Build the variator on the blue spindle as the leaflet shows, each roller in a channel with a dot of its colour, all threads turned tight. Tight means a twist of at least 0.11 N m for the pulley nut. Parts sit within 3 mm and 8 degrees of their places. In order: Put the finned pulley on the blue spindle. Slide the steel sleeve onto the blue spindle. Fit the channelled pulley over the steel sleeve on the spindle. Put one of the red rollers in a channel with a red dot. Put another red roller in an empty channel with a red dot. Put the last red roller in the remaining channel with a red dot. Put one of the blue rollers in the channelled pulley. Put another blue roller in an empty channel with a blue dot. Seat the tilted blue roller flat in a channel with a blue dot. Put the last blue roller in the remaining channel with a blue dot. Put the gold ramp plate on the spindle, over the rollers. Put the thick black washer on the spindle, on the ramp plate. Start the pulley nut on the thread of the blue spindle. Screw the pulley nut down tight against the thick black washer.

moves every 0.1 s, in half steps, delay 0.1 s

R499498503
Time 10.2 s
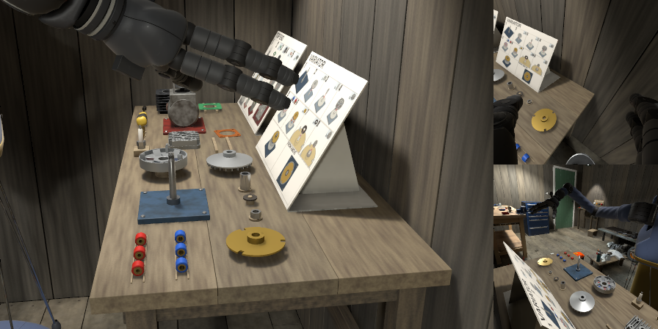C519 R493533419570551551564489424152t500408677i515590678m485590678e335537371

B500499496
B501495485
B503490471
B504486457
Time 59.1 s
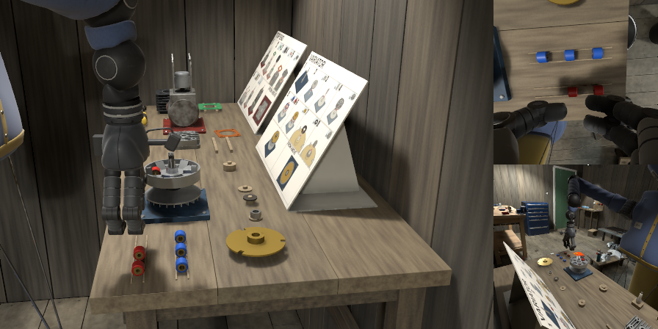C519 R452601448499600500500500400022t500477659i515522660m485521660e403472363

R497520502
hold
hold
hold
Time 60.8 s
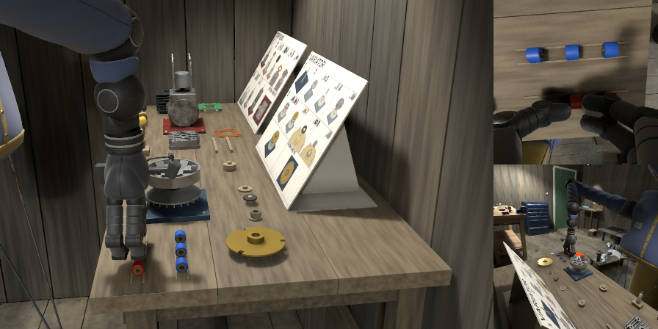C519 R451610450500600500500500400011t500483659i515516660m485516660e408478363

Rt500503500i500495500m500495500
Rt500498499i500501500m500495500
Ri500501499m500495500
Rm500495500
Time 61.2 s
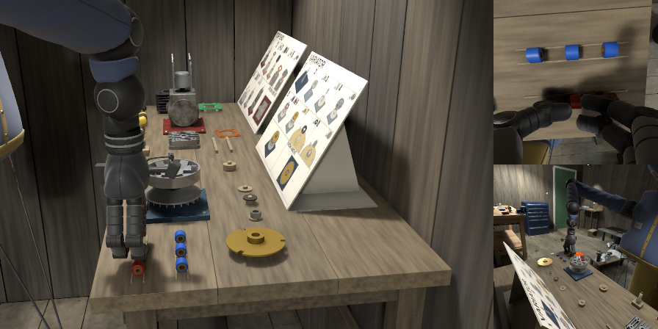C519 R451610450500600500500500400008t500482659i515516660m485510660e408478363

Rt500503499i500498499m500500499
Rt500504499i500496499m500501499
Rt500505500i500495500m500498500
Rt500501500i500499500m500499501
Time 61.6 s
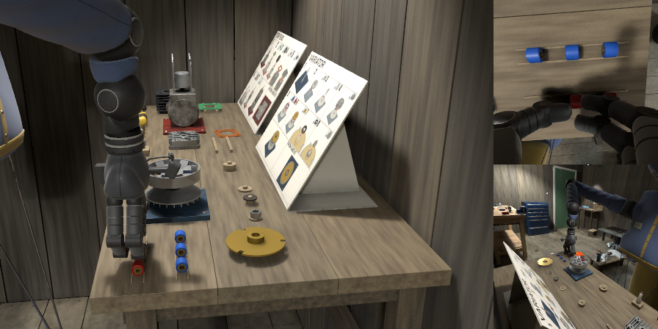C519 R451610450500600500500500400006t500484659i515516661m485509659e408478363

Rt500502499i500498498m500498500
hold
Rt500503498i500496498m500498499
hold
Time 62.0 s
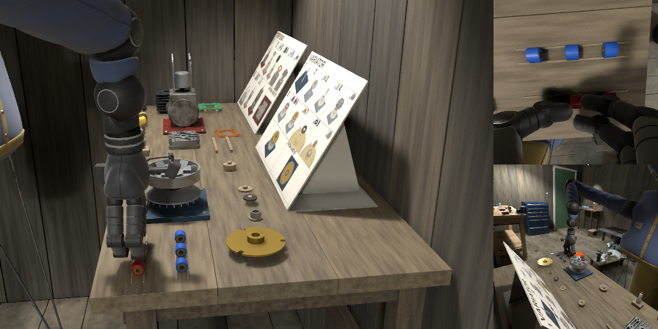C519 R451610450500600500500500400005t500484659i515516660m485507660e408478363

hold
R498474501
R498446501
R498418504
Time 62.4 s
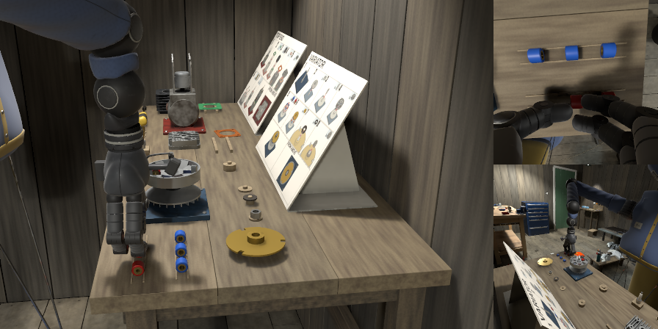C519 R452605450501600500500500400004t500484658i515516661m485506659e405476362

R499402505500502500500e465454495
R501394513502512499500e465450500
R505400527504526500500e474452506
R508422549507548500500
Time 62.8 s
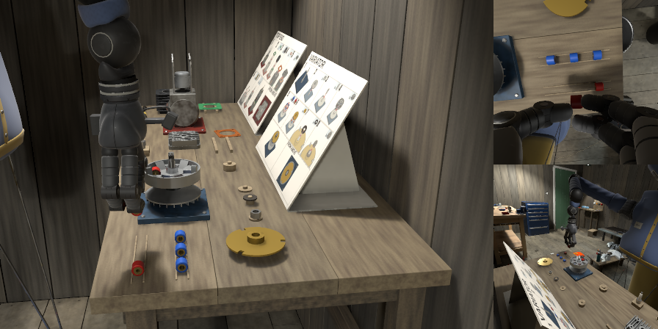C519 R452585452502600502491502400004t500484658i515516661m485506659e399466363

R514444566510566501500
R517468576512574500500
R516484577514576501500e527500519
R516492577517576501500e527504519
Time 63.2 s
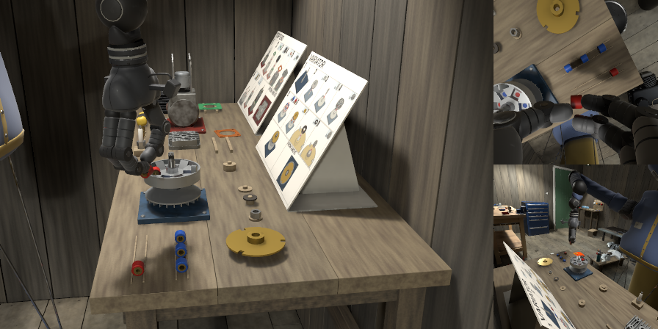C519 R456577467504600507444508418004t500484658i515516661m485506659e404462368

R515494575517576501500e529510518
R516498577516576504500e535516516
R516498577517576506500e535516519
R516498577519576508500e534516517
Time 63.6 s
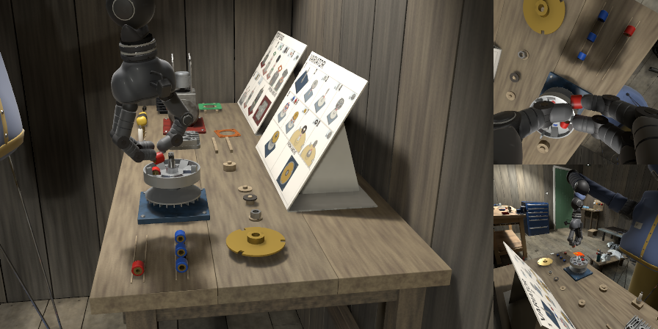C519 R459577482507599515409513460004t500484658i515516661m485506659e412463374

R516498577520576509500e534518517
R516498574521574511500e534520517
R516498574521574511500e534522517
R515498575522574513500e533524520
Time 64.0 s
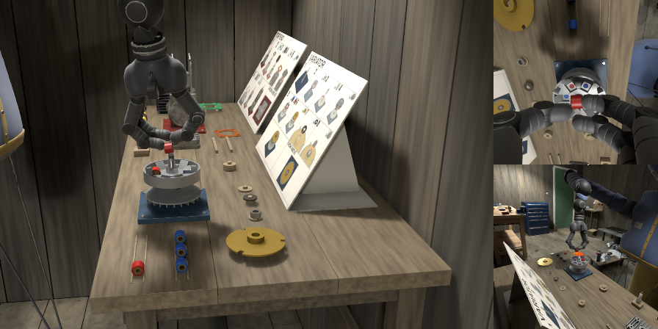C519 R463576498510597523401507514004t500484658i515516661m485506659e421465380

R514504573522570513500e533526520
R511522557516552511500
R506542534511532507500
R502546515507514503500
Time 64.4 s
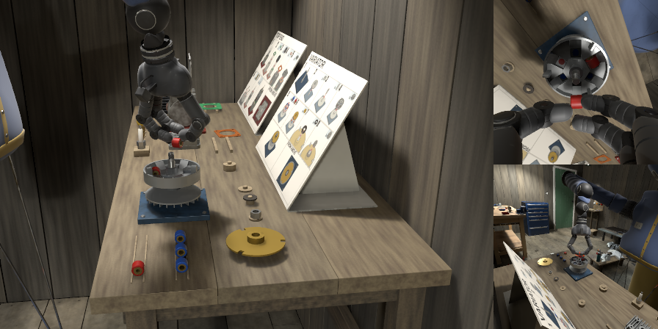C519 R466581510512595529414496551004t500484658i515516661m485506659e428470385

R499536503
R498518501
R497504502499500498500
hold
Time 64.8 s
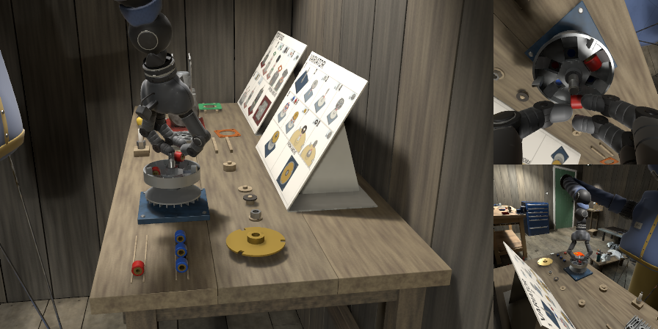C519 R466586510513595529415495553004t500484658i515516661m485506659e430474385

hold
hold
R500508500501496497500
R502518499501492497500
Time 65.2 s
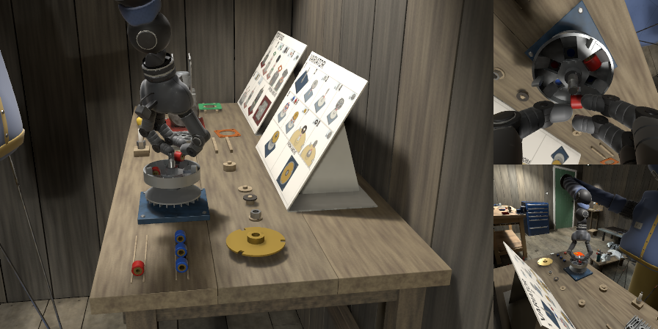C519 R466587510513595530415496552004t500484658i515516661m485506659e430475384

R500518500499492498500
R499510503500496500500
R498506504
R499506503
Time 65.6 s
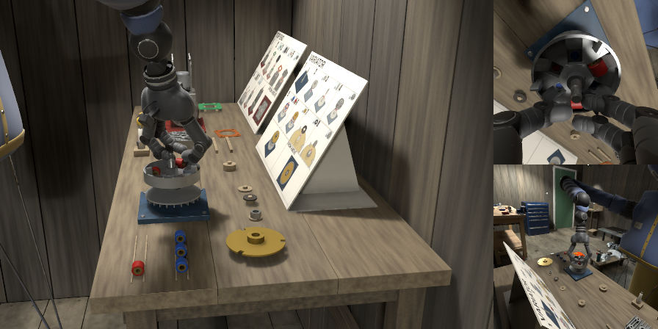C519 R466590510512595530413496549004t500484658i515516661m485506659e431478384

hold
Rt500502500i500495497
hold
hold
